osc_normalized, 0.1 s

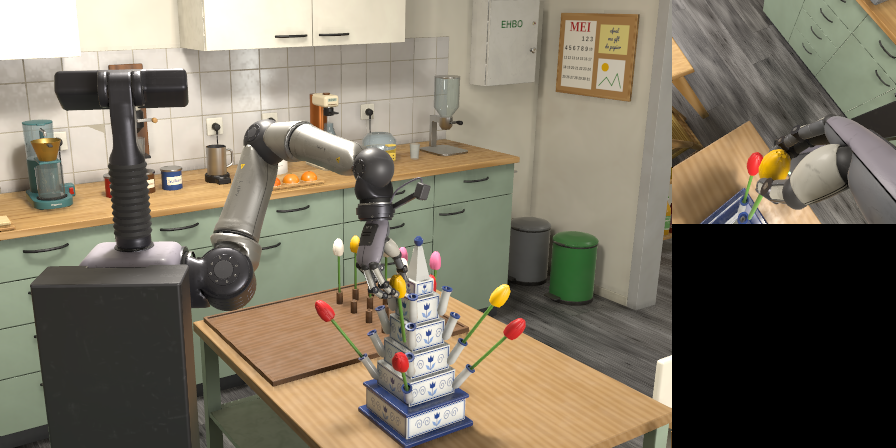R -45 -462 361, 12 -50 -86, -65 61 -45, 24, tips 13 19 105, 20 55 106, 5 57 105, -8 35 50. Base. Camera -1265 -337 833, 96 -2 -28, -2 -100 -1

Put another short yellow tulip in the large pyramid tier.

[0.013, -0.010, -0.034, 0.000, 0.000, 0.000, 0.77, 0.000, 0.000, 0.000, 0.000, 0.000, 0.000, 0.000, 0.000, 0.000, 0.000, 0.000, 0.000, 0.000, 0.000, 0.000]
